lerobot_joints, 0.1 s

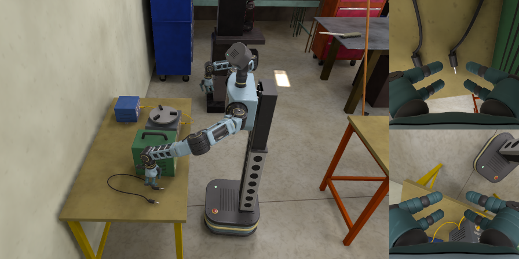R joints 90 123 -99 133 -95 79 67, 261 -448 158, 6 4 -100, -55 84 0, 34, tips 19 -25 109, 19 25 110, -19 25 109, -19 -26 110. L joints 93 53 -123 72 -77 66 -84, 506 396 60, -8 1 -100, -16 -99 0, 34, tips 19 25 111, 19 -25 111, -19 -25 111, -19 25 111. Torso joints 755. Base. Camera 199 1383 1268, 6 -78 -63, -100 -9 1
{"right_j1.pos": 89.9, "right_j2.pos": 122.8, "right_j3.pos": -99.4, "right_j4.pos": 132.6, "right_j5.pos": -94.9, "right_j6.pos": 79.1, "right_j7.pos": 66.8, "right_grip.pos": 31, "right_thumb_x.pos": 18.6, "right_thumb_y.pos": -24.9, "right_thumb_z.pos": 109.3, "right_index_x.pos": 18.6, "right_index_y.pos": 25.4, "right_index_z.pos": 110.2, "right_middle_x.pos": -18.6, "right_middle_y.pos": 25.1, "right_middle_z.pos": 109.4, "right_ring_x.pos": -18.6, "right_ring_y.pos": -25.7, "right_ring_z.pos": 110.0, "left_j1.pos": 93.5, "left_j2.pos": 52.6, "left_j3.pos": -123.5, "left_j4.pos": 72.2, "left_j5.pos": -76.8, "left_j6.pos": 66.5, "left_j7.pos": -83.7, "left_grip.pos": 30, "left_thumb_x.pos": 18.6, "left_thumb_y.pos": 25.2, "left_thumb_z.pos": 111.2, "left_index_x.pos": 18.6, "left_index_y.pos": -24.7, "left_index_z.pos": 110.7, "left_middle_x.pos": -18.6, "left_middle_y.pos": -24.7, "left_middle_z.pos": 110.7, "left_ring_x.pos": -18.6, "left_ring_y.pos": 25.1, "left_ring_z.pos": 111.0, "t1.pos": 755.3, "forward.pos": 0.0, "left.pos": 0.0, "turn_left.pos": 0.0}

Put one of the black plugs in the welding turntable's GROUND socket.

{"right_j1.pos": 89.9, "right_j2.pos": 122.8, "right_j3.pos": -99.4, "right_j4.pos": 132.6, "right_j5.pos": -94.9, "right_j6.pos": 79.1, "right_j7.pos": 66.7, "right_grip.pos": 30, "right_thumb_x.pos": 18.6, "right_thumb_y.pos": -25.0, "right_thumb_z.pos": 109.1, "right_index_x.pos": 18.6, "right_index_y.pos": 25.3, "right_index_z.pos": 110.3, "right_middle_x.pos": -18.6, "right_middle_y.pos": 25.6, "right_middle_z.pos": 109.5, "right_ring_x.pos": -18.6, "right_ring_y.pos": -25.8, "right_ring_z.pos": 110.1, "left_j1.pos": 86.3, "left_j2.pos": 46.5, "left_j3.pos": -122.1, "left_j4.pos": 62.9, "left_j5.pos": -74.8, "left_j6.pos": 63.0, "left_j7.pos": -88.4, "left_grip.pos": 33, "left_thumb_x.pos": 18.6, "left_thumb_y.pos": 26.6, "left_thumb_z.pos": 110.9, "left_index_x.pos": 18.6, "left_index_y.pos": -27.1, "left_index_z.pos": 111.3, "left_middle_x.pos": -18.6, "left_middle_y.pos": -27.1, "left_middle_z.pos": 111.3, "left_ring_x.pos": -18.6, "left_ring_y.pos": 27.5, "left_ring_z.pos": 111.6, "t1.pos": 755.4, "forward.pos": 0.1, "left.pos": 0.1, "turn_left.pos": 0.0}
